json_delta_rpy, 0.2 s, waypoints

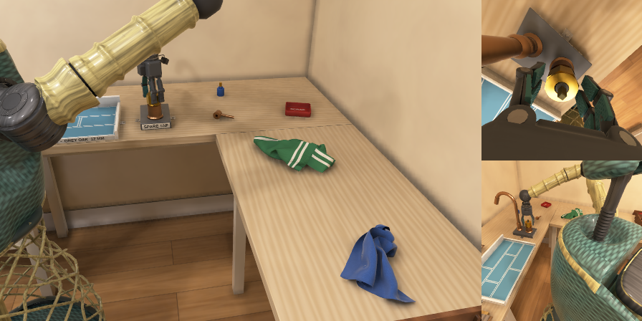R 718 -94 980, -1 0 -100, -52 -85 1, 66. Base. Camera -522 -1014 1604, 79 34 -52, 41 -91 3

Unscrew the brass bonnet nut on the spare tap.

{"arm": {"position": {"x": 0.2, "y": -0.4, "z": -1.3}, "rotation": {"roll": 0.0, "pitch": 0.0, "yaw": -9.5}}, "base": {"forward": 0.2, "left": 0.0, "turn_left": 0.0}}
